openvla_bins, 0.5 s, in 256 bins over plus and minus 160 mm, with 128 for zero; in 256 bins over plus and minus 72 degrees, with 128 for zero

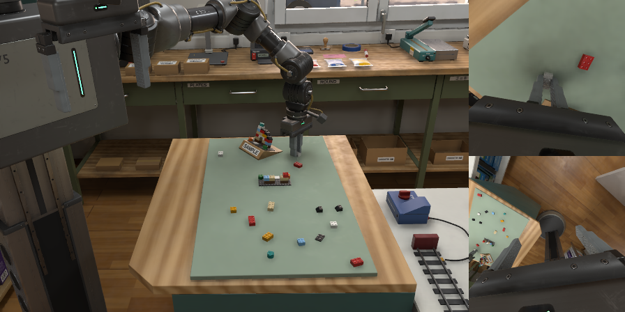R -172 -89 581, 3 89 46, -70 35 -63, 110. L 203 -16 1441, 4 89 46, -69 36 -63, 15. Base. Camera 1545, -3 -89 -46

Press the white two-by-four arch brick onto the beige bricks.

128 128 128 128 128 128 255 120 111 99 127 119 124 16 128 128 128
